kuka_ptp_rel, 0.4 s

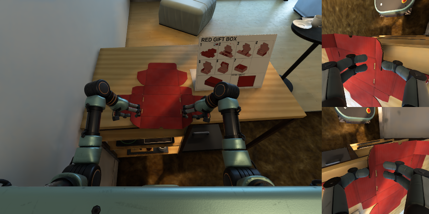R joints 12 2 95 30 -103 -81, 481 -144 881, 3 46 -89, 1 89 46, 28, tips 0 -22 126, 12 24 131, -12 24 131. L joints 14 1 93 29 -104 -84, 487 138 882, 1 -46 -89, 3 89 -46, 28, tips 0 21 126, 12 -24 131, -12 -24 131. Torso joints 785. Base. Head 0 57. Camera 120 0 1533, 54 0 -84, 0 -100 0

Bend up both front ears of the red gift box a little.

R: PTP_REL {A1 0.96, A2 -2.44, A3 -3.05, A4 -10.55, A5 -0.83, A6 -2.26}
R: GRIP(25.5)
R: SET_thumb({thumb_x 0.0, thumb_y -1.9, thumb_z 2.2})
L: PTP_REL {A1 0.80, A2 -2.08, A3 -2.81, A4 -9.96, A5 -0.50, A6 -1.90}
L: GRIP(26.7)
L: SET_thumb({thumb_x 0.0, thumb_y 2.4, thumb_z 1.8})
